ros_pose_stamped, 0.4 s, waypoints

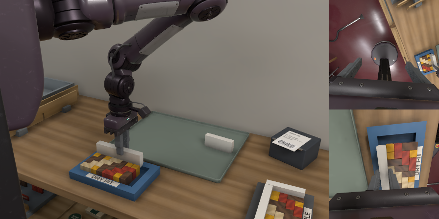R 223 -393 936, 0 0 -100, -52 85 0, 20. L 373 42 1257, 0 0 -100, 0 -100 0, 110. Base. Camera -606 -36 1470, 78 -48 -41, -52 -86 1
right_pose: {position: {x: 0.2232, y: -0.3934, z: 0.9362}, orientation: {x: 0.270, y: -0.963, z: -0.001, w: 0.002}}
right_gripper: {position: 0.0195}
left_pose: {position: {x: 0.3731, y: 0.0416, z: 1.2567}, orientation: {x: -1.000, y: 0.000, z: 0.001, w: 0.001}}
left_gripper: {position: 0.1100}
base: {forward: 0.0000, left: 0.0000, turn_left: 0.000}

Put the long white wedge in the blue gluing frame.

right_pose: {position: {x: 0.2244, y: -0.3927, z: 0.9266}, orientation: {x: 0.269, y: -0.963, z: -0.001, w: 0.002}}
right_gripper: {position: 0.0116}
left_pose: {position: {x: 0.3731, y: 0.0415, z: 1.2567}, orientation: {x: -1.000, y: 0.000, z: 0.001, w: 0.001}}
